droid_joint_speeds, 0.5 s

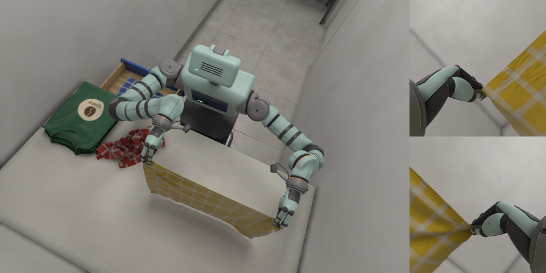R joints 103 40 -36 111 67 -132 106, 593 -61 1193, 71 -3 -71, 71 -4 71, 0, tips 12 36 105, 19 40 105, 3 40 106. L joints 61 82 3 105 78 -73 51, 612 382 1195, 71 -3 -70, -70 2 -71, 0, tips 11 -36 104, 18 -39 104, 3 -38 105. Torso joints 135. Base. Camera 787 141 1898, -45 -9 -89, -38 92 10

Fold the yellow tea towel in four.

[0.00, 0.00, 0.00, 0.00, 0.00, 0.00, 0.00, 1.00, 0.000, 0.000, 0.000, 0.000, 0.000, 0.000, 0.000, 0.000, 0.000, -0.01, 0.00, 0.01, 0.00, 0.00, 0.01, 0.00, 1.00, 0.000, 0.000, 0.000, 0.000, 0.000, 0.000, 0.000, 0.000, 0.000, 0.000, 0.000, 0.000, 0.000]
